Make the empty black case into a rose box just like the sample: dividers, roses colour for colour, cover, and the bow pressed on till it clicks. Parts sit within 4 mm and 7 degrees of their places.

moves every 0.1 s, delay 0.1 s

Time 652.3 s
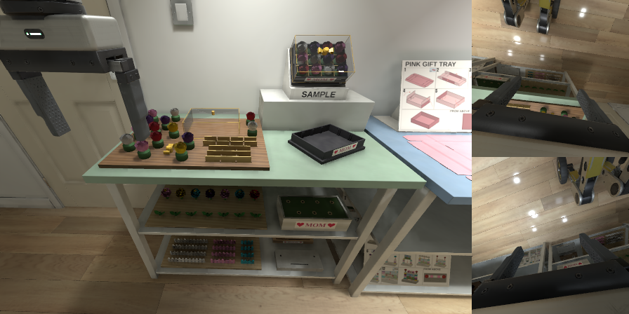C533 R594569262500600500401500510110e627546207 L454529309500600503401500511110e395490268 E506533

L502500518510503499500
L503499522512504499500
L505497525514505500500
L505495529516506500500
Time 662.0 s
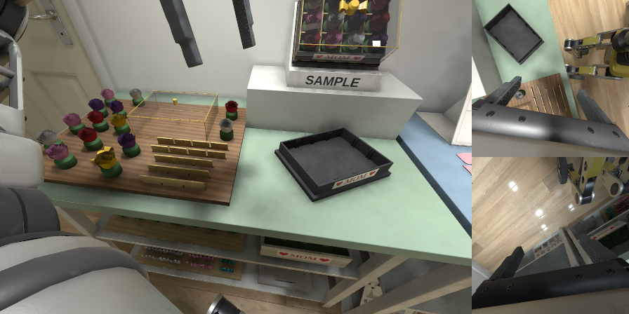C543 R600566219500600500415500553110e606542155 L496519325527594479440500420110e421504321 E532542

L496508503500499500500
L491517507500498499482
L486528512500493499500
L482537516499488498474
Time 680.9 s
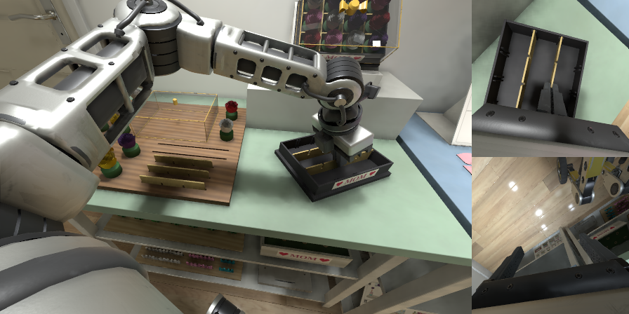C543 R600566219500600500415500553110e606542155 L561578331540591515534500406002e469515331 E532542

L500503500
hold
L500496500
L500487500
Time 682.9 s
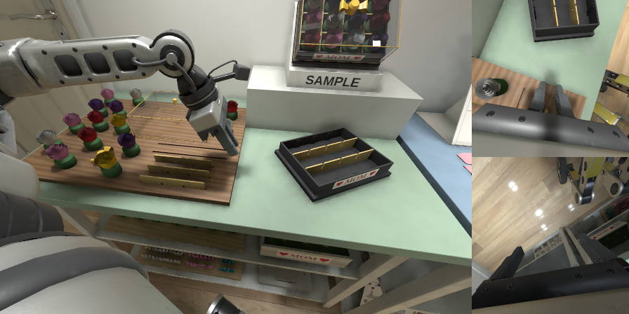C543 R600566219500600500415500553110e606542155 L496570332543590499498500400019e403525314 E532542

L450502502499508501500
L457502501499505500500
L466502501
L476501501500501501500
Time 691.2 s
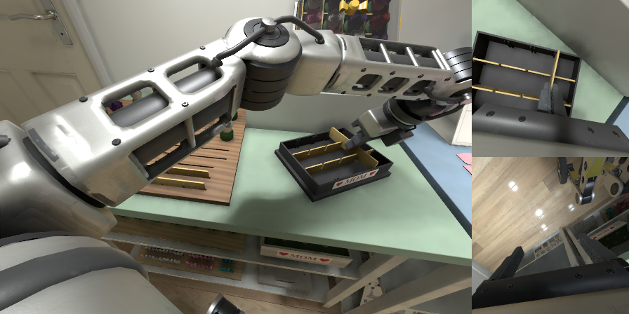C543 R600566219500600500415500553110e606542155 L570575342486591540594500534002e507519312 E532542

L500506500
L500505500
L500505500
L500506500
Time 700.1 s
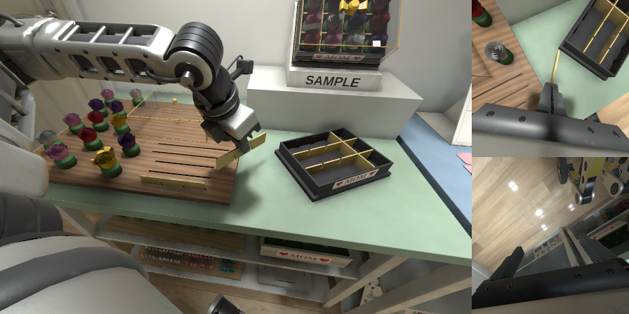C543 R600566219500600500415500553110e606542155 L505567331530591529569500428002e415518322 E532542

L523497503500482500500
L523497504500482499500
L524498504500481499500
L524498503500481500500e541487506
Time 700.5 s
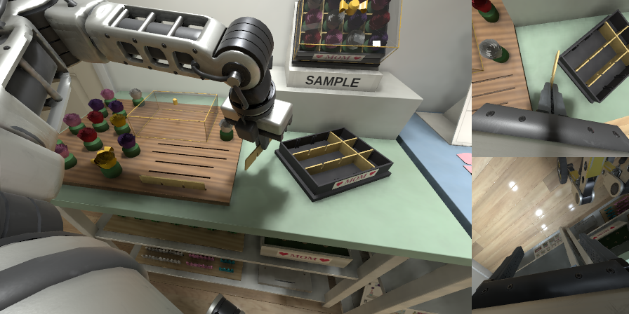C543 R600566219500600500415500553110e606542155 L516566332521591536586500450002e432512329 E532542

L524498503501482500500e541487503
L524498503501482500500
L524499504500482500500
L524499503500482500500
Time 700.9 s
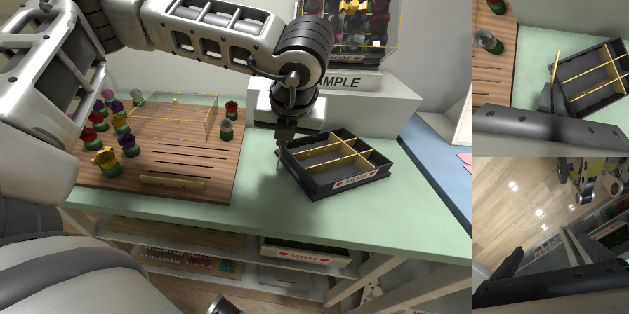C543 R600566219500600500415500553110e606542155 L527565334510591541597500476002e450507331 E532542

L524499503500483500500
L524499503500483500500
L524500503500482500500
L524501503500482500500
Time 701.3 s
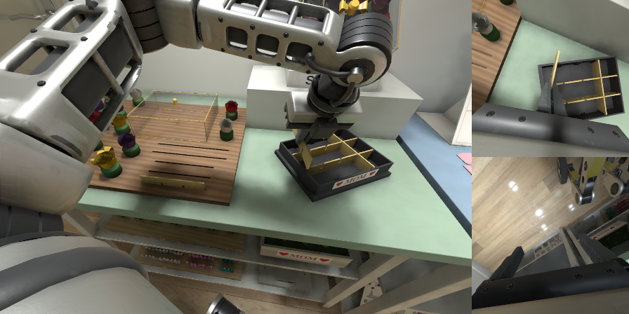C543 R600566219500600500415500553110e606542155 L537565335498591542600500503002e467506329 E532542

L525501503501482499500
L526501503501483499500
L529503504500487500500
L531505504500492500500
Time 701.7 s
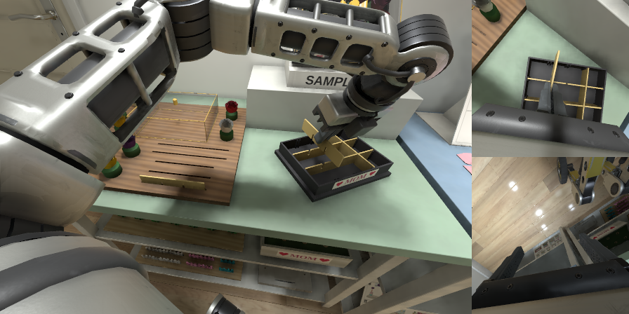C543 R600566219500600500415500553110e606542155 L549565337488591540596500530002e482508325 E532542

L526504503
L517503502
L508502501
hold
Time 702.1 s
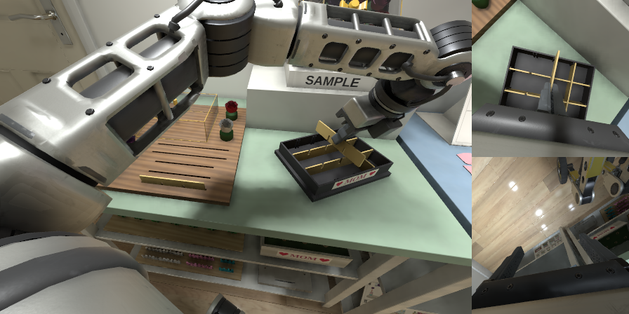C543 R600566219500600500415500553110e606542155 L558567338485591539594500534002e494511320 E532542

hold
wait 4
L500501500
L500503500500499500500
L500505500
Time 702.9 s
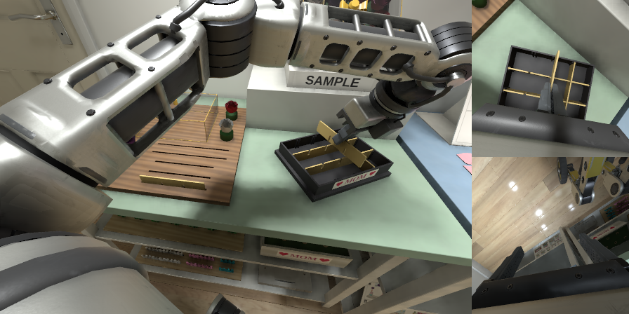C543 R600566219500600500415500553110e606542155 L559567338486591540594500534002e495511320 E532542

L500506500
L500506500
L499506500
L499506500
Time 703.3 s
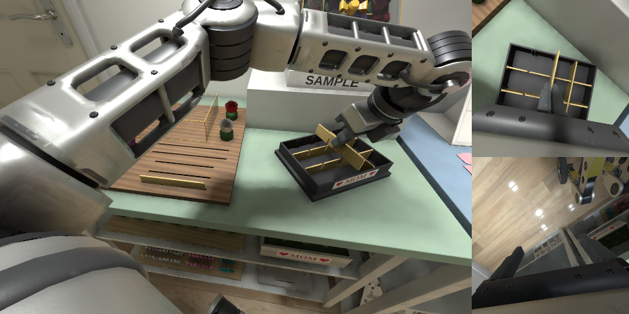C543 R600566219500600500415500553110e606542155 L558570338485591539594500535002e495512320 E532542

L500505500
L500505500
L500506500
L500506500
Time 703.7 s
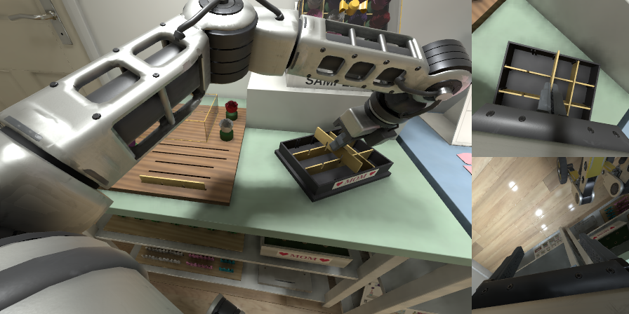C543 R600566219500600500415500553110e606542155 L558572338485591539594500535002e495513320 E532542

L500506500
L500506500
L500505500
L500505500
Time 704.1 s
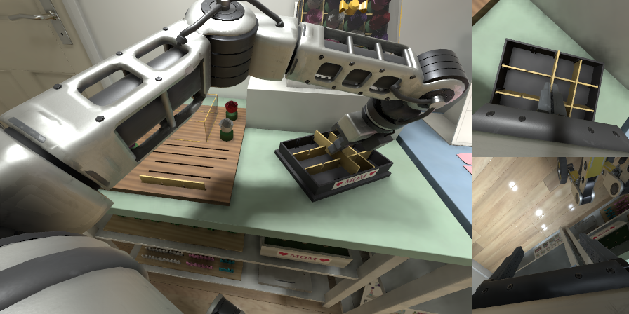C543 R600566219500600500415500553110e606542155 L558575338485591539594500535002e495515320 E532542

L500506500
L500506500
L500506500
L500506500
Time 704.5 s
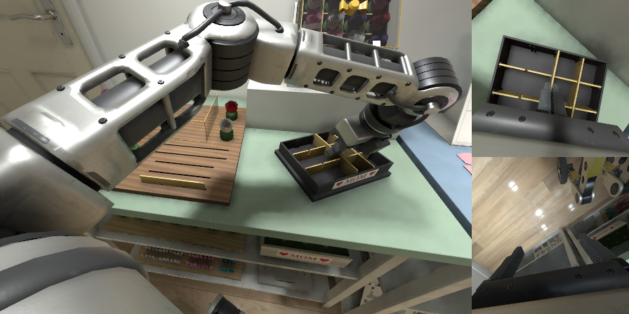C543 R600566219500600500415500553110e606542155 L558577338486591539594500535002e495516321 E532542

L500504500
hold
hold
L500500500
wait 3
L500500500500500500517
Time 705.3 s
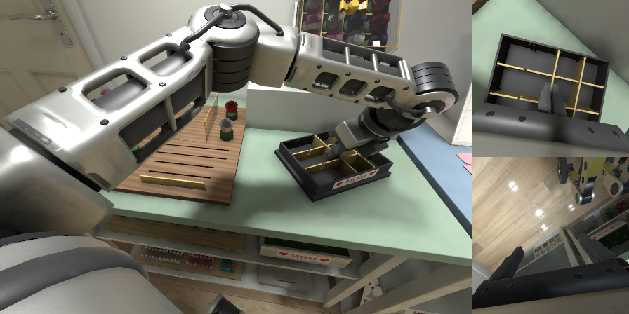C543 R600566219500600500415500553110e606542155 L558578338485591540594500535002e495517321 E532542

L500501500
L500502500
hold
L500500500
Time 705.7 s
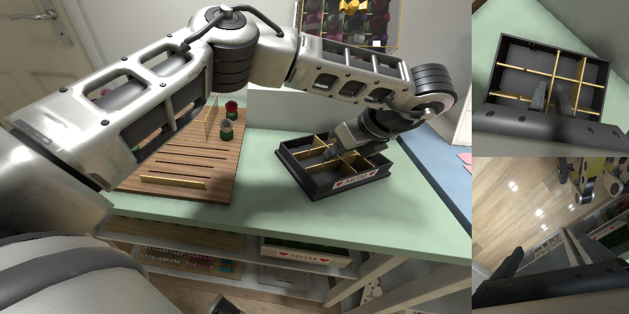C543 R600566219500600500415500553110e606542155 L558579338485591540594500535019e495517321 E532542

L500492500
L499482500
L494479499500501500500
L488482497500502500500
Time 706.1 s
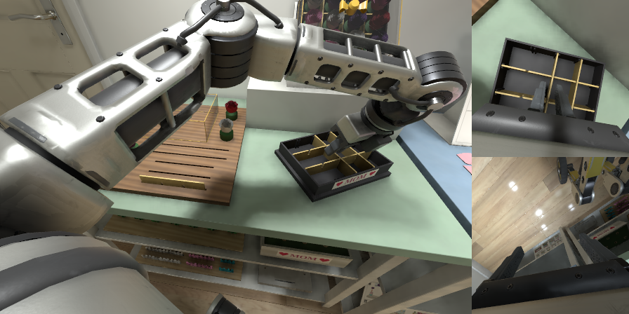C543 R600566219500600500415500553110e606542155 L558574338486591540594500534019e495515321 E532542

L481487496500507500500
L475492495500513500500
L474496495500516500500
L476498495500517501500
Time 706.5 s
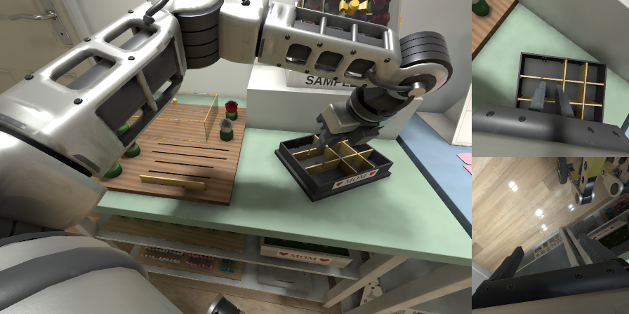C543 R600566219500600500415500553110e606542155 L549569336492591542598500521019e485510325 E532542

L477500495499517501500
L477500495499517500500
L477500496500517500500
L477501495500518500500
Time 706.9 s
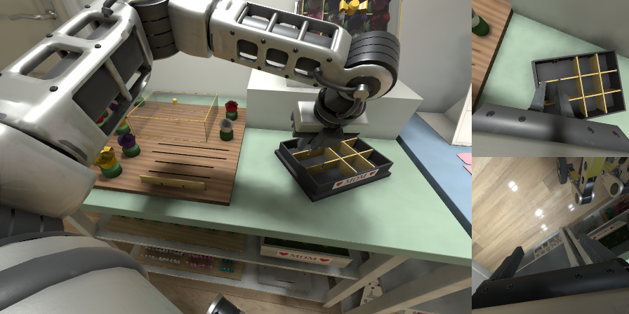C543 R600566219500600500415500553110e606542155 L538569333503591542600500494019e470508329 E532542

L477501495500518500500
L476501495499517501500
L477501495499517501500
L477501495500517500500
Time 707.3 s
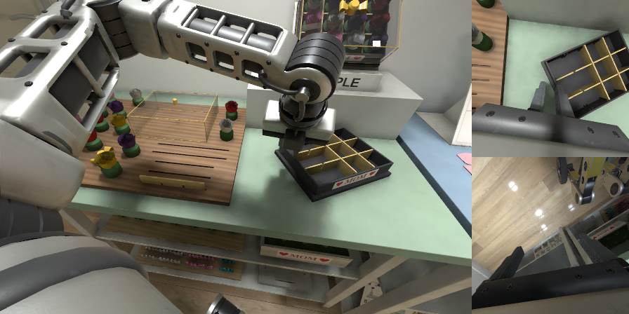C543 R600566219500600500415500553110e606542155 L529569331512591540596500471019e455509331 E532542

L477501494500517500500
L477501494500517500500e462504495
L477501495500517500500
L476501495500518500500
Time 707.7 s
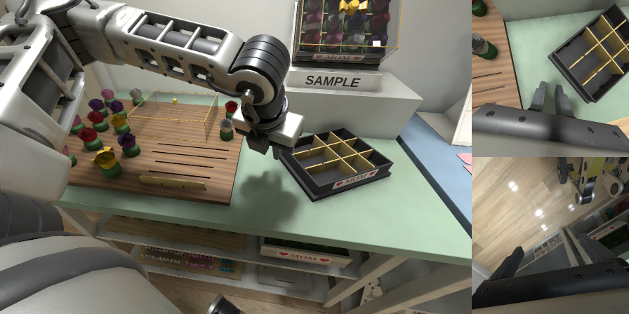C543 R600566219500600500415500553110e606542155 L518569329524590535583500444019e438511330 E532542

L476501495499518500500
L477500495499517500500
L477501494500517501500
L477501494500518501500
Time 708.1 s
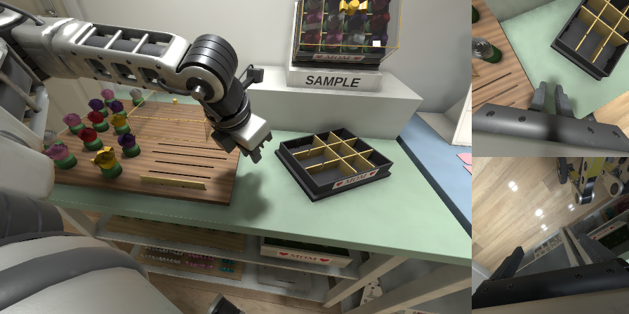C543 R600566219500600500415500553110e606542155 L508570326532591527565500424019e421517325 E532542

L477501495500518500500
L477501495500517500500
L477501494500517500500
L477501495500518500500
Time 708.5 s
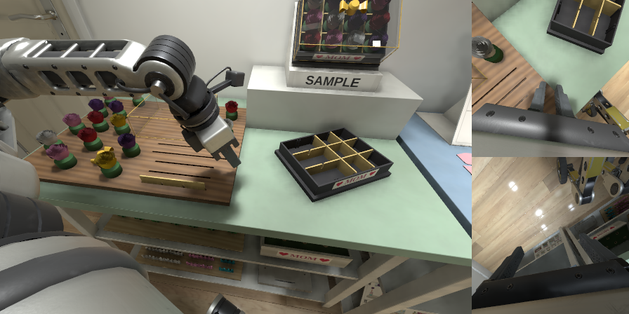C543 R600566219500600500415500553110e606542155 L497570324538591518542500409019e406523316 E532542

L476501495500518500500
L476501494500518501500
L477501494500518500500
L477501495500518500500
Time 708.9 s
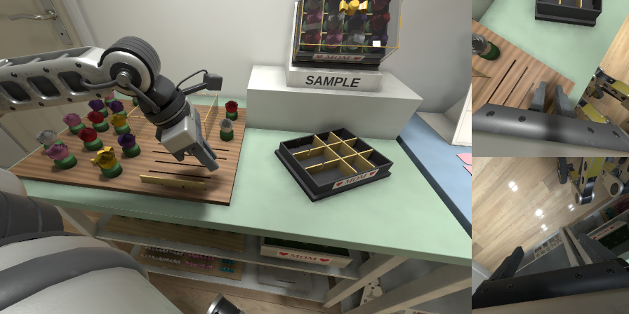C543 R600566219500600500415500553110e606542155 L487570321542591507516500401019e395529305 E532542

L475501495500517501500
L474501494500516501500
L471501493500513500500e487517473
L469501493500508500500
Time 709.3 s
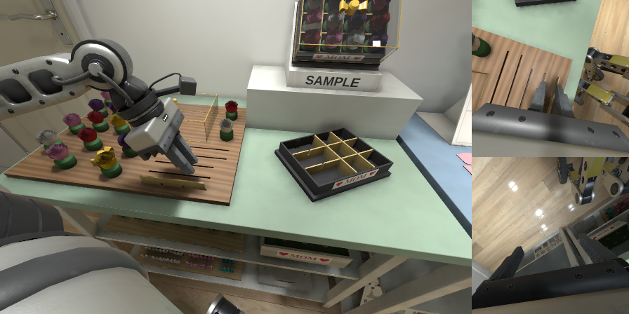C543 R600566219500600500415500553110e606542155 L476571319542591497491500400019e388534294 E532542

L475501495499504500500
L483501496
L491501498500500501500
hold
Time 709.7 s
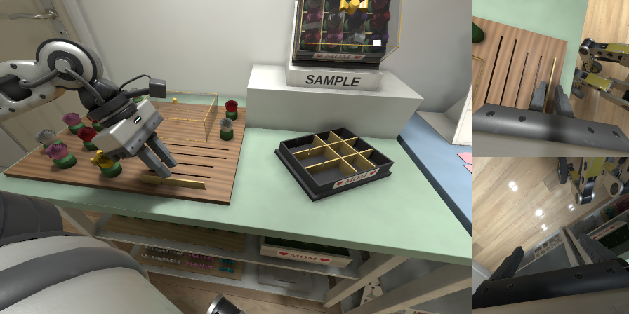C543 R600565219500600500415500553110e606542155 L466571316542590494486500401019e384540283 E532542

hold
hold
hold
L500507501
L500515501
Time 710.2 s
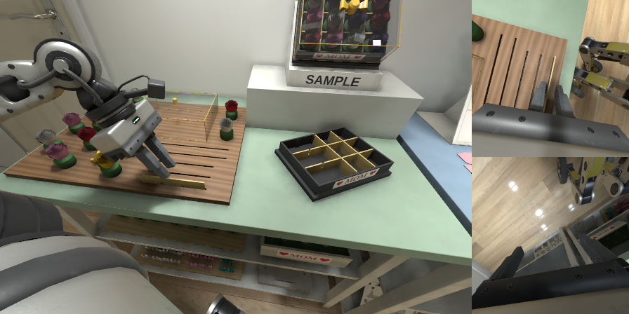C543 R600565219500600500415500553110e606542155 L466571316542591494486500401019e384540283 E532542

L500517500
L500515500
L500512500
L500509500
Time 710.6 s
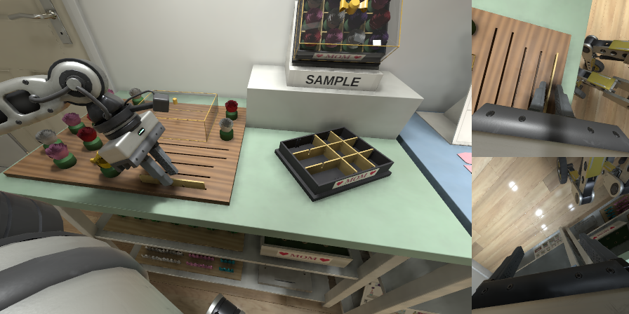C543 R600565219500600500415500553110e606542155 L466577316542591494486500401019e383540281 E532542

L500505499
L500502500
hold
L500500500500500500481
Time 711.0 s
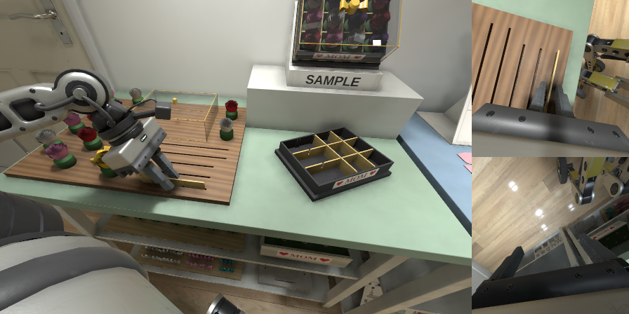C543 R600565219500600500415500553110e606542155 L466580316542591494486500401019e383540280 E532542

hold
hold
hold
hold
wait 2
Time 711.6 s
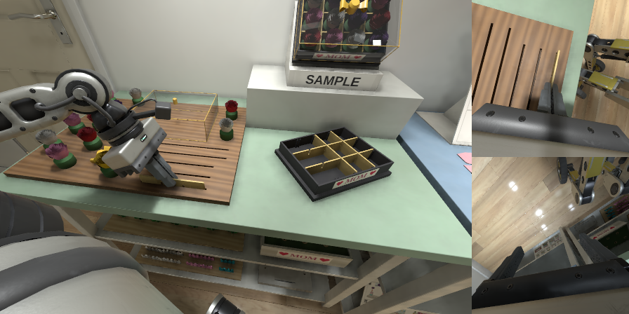C543 R600565219500600500415500553110e606542155 L466580316542591494486500401002e383540280 E532542

hold
L500493500e502504502
L502485501
L508479505500496500500
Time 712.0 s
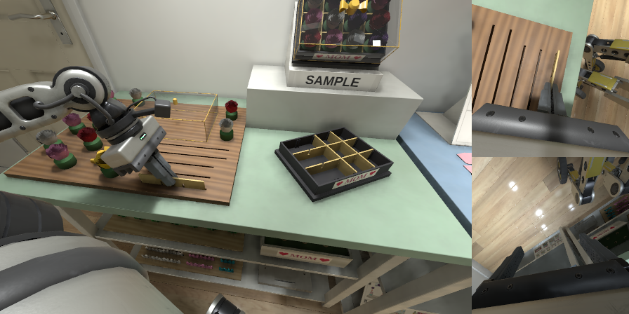C543 R600566219500600500415500553110e606542155 L466578316542591494486500401002e383541281 E532542

L515478508500491500500
L518481510500487500500
L518486509500484500500
L518489510500482500500
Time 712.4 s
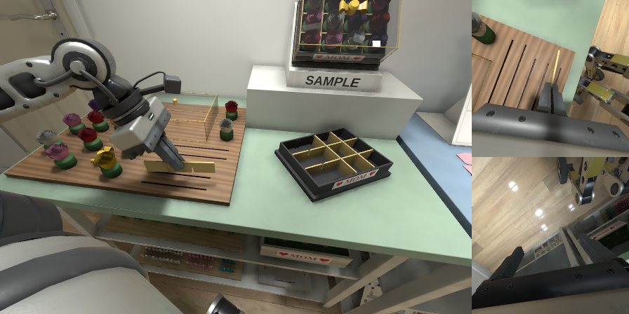C543 R600566219500600500415500553110e606542155 L472570320542591500501500400002e386538288 E532542

L519491510500482499500
L520493509500482499500
L520495507500482500500
L521496507500482500500
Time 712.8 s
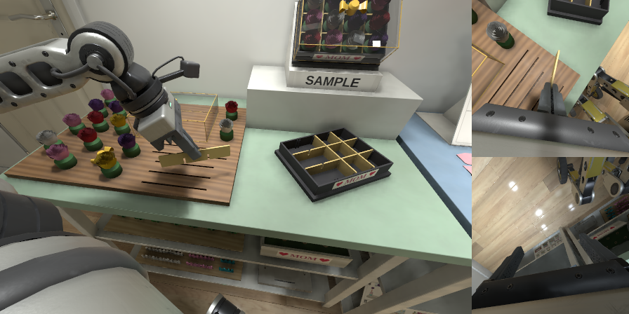C543 R600566219500600500415500553110e606542155 L481566324540591512529499404002e390533297 E532542

L521496506501482500500
L522497505501482500500
L522498505500482500500
L522499505500481499500
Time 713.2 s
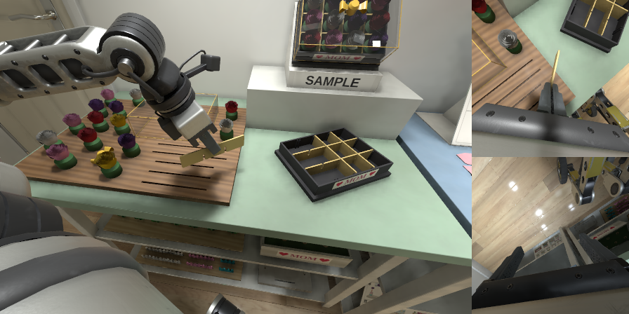C543 R600566219500600500415500553110e606542155 L490565327535591523553500415002e398526309 E532542

L521499504500481499500e529480522
L522499504500482500500e531479522
L522499504500482500500
L522501503500482500500
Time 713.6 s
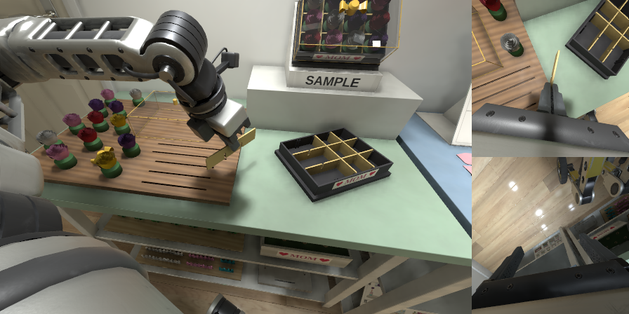C543 R600566219500600500415500553110e606542155 L500564329528591532575500433002e411518319 E532542

L522500503500482500500
L522501503500482500500
L522501503500482499500
L521501502500482500500
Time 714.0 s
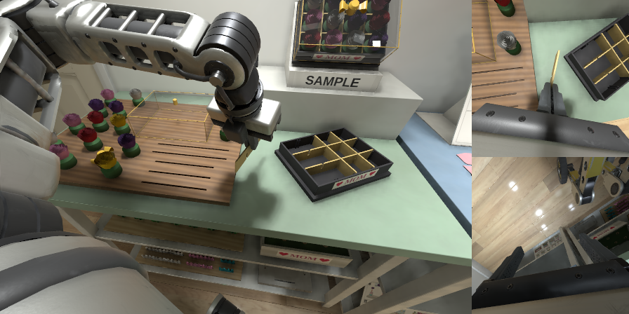C543 R600566219500600500415500553110e606542155 L510564330518591538590500456002e428512327 E532542

L521501502500482500500
L522501502500482500500e538490504
L522501502500482500500e538491502
L522501502500482500500e537494500
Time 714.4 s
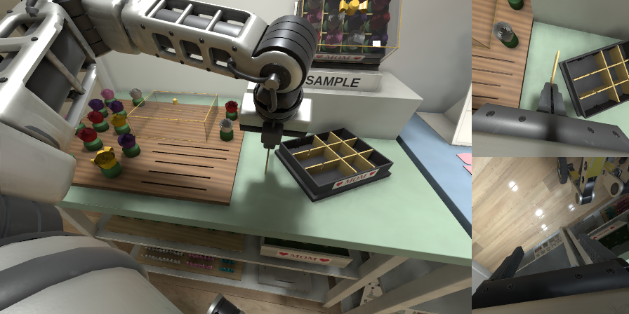C543 R600566219500600500415500553110e606542155 L519565331507591542599500483002e445508330 E532542

L522502502500483499500
L522501502501483500500
L522501501500482500500
L523502501500482500500
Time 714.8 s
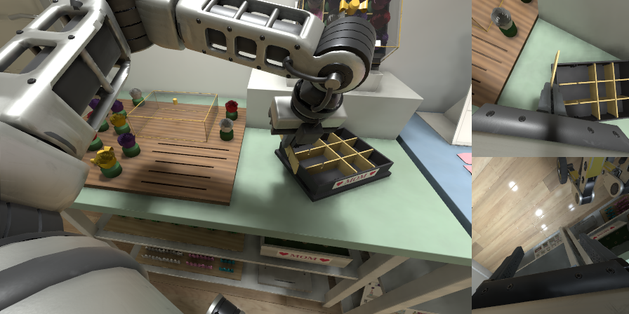C543 R600565219500600500415500553110e606542155 L529565332495591542599500510002e461506330 E532542

L524502502500483500500
L528502502500488500500
L530503502500492499500
L525503502501496499500
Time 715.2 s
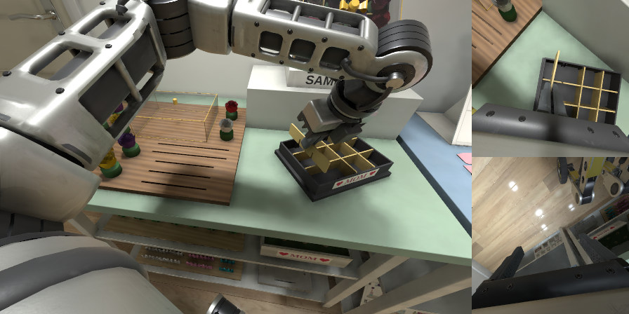C543 R600565219500600500415500553110e606542155 L541566333486591539595501532002e477507327 E532542

L517501501
L508500500
L502500500
hold
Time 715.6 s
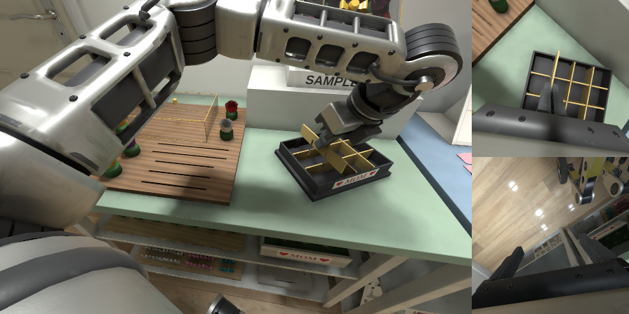C543 R600565219500600500415500553110e606542155 L547567333486590540594500534002e484509325 E532542

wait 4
L500501500
L500504500
L500506500
L500506500
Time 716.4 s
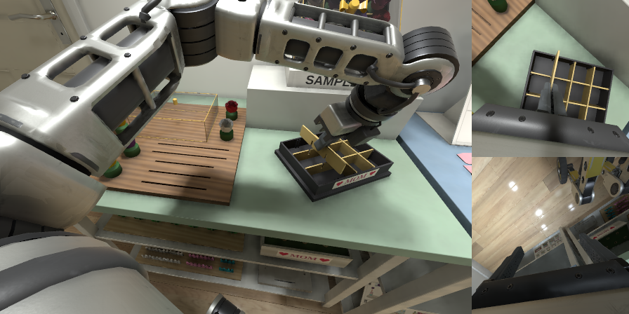C543 R600565219500600500415500553110e606542155 L547568333486591540594500534002e484509325 E532542

L500505500
L500505500
L500505500
L500506500
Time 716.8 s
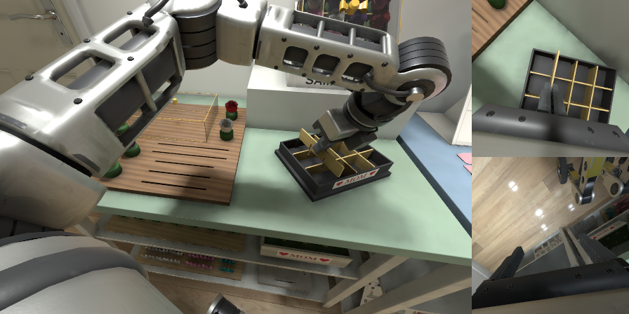C543 R600565219500600500415500553110e606542155 L547570333486591540594500534002e484510325 E532542

L500506500
L500506500
L500505500
L500505500
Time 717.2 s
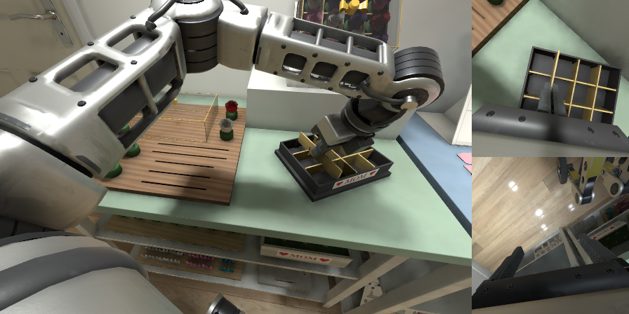C543 R600565219500600500415500553110e606542155 L547573333486591540594500534002e485512325 E532542

L500506500
L500506500
L500505500
L500505500
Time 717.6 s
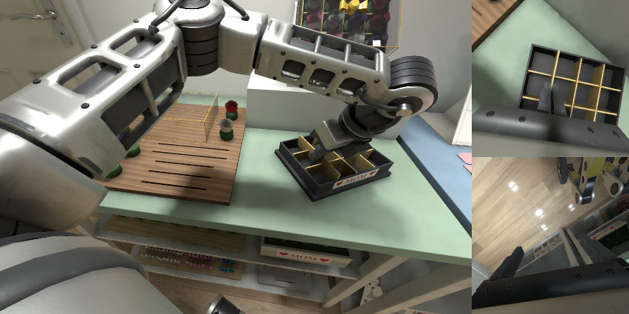C543 R600565219500600500415500553110e606542155 L547575333486591540594500534002e485513326 E532542

L500506500
L500506500
L500506500
L500504500
